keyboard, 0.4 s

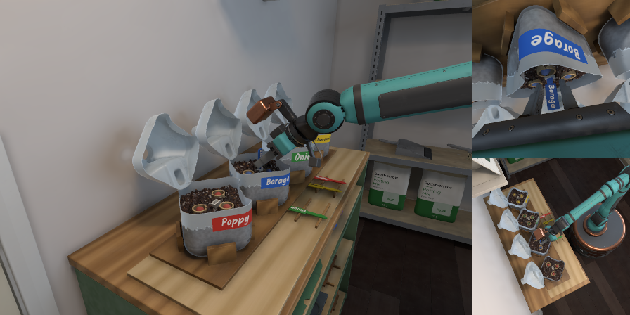R 68 295 737, -61 69 39, -54 0 -84, 32. Camera 436, -1 36 93, 100 2 0

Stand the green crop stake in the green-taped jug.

> d52 r19 s32 k1 l2
